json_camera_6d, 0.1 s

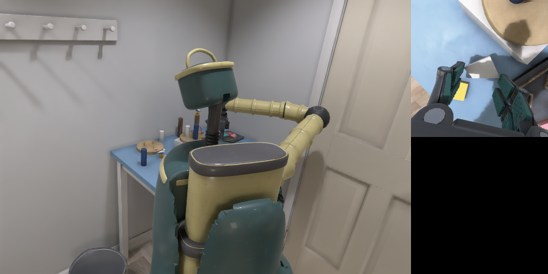R 71 31 1664, -10 91 39, 12 -38 92, 65. Base. Camera 736, 9 -91 -39
{"arm": {"position": [0.071, 0.031, 1.664], "rotation": [-0.988, -0.140, 0.072, 0.121, -0.382, 0.916], "gripper": 0.065}, "base": [0.000, 0.000, 0.000]}

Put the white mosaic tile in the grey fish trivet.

{"arm": {"position": [0.083, 0.018, 1.697], "rotation": [-0.858, -0.277, 0.433, 0.506, -0.304, 0.807], "gripper": 0.054}, "base": [0.000, 0.000, 0.000]}
